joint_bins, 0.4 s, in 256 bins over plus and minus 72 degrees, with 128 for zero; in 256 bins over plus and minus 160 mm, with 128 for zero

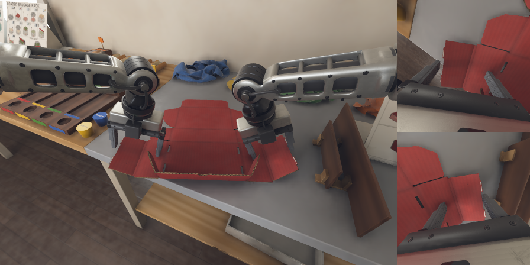R joints 103 25 -112 94 -90 96 -113, 455 -178 36, 1 -44 -90, -1 -90 44, 83. L joints 103 32 -111 97 -87 88 -118, 458 184 33, 0 25 -97, -1 -97 -25, 106. Torso joints 299. Base. Head 2 41. Camera 123 3 380, 76 3 -65, 4 -100 0

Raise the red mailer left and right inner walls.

128 121 126 124 128 134 130 185 123 143 130 131 132 110 117 245 127 128 128 128 128 128
